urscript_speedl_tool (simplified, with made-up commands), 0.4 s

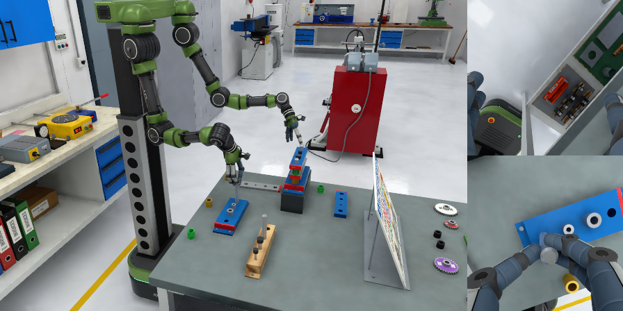R 8 763 1337, 15 97 -19, -53 -8 -85, 6, tips 0 -12 145, 12 7 146, -12 15 147. L 327 780 1787, 21 97 -10, 30 -17 -94, 126, tips 0 75 145, 12 -74 147, -12 -74 147. Base. Camera 1760, -1 43 90, 100 1 0

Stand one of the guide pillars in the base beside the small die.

right: speedl(in_tool([0.000, 0.000, 0.000, 0.00, 0.00, 0.00]), a=5)
right: rq_move(225)
right: set_thumb([0.000, -0.022, 0.003])
right: set_index([0.000, 0.020, 0.003])
right: set_middle([0.000, 0.026, 0.006])
left: speedl(in_tool([0.000, 0.000, 0.000, 0.00, 0.00, 0.00]), a=5)
left: rq_move(0)
left: set_thumb([0.000, 0.000, 0.000])
left: set_index([0.000, 0.000, 0.000])
left: set_middle([0.000, 0.000, 0.000])
set_base([0.000, 0.000, 0.000])
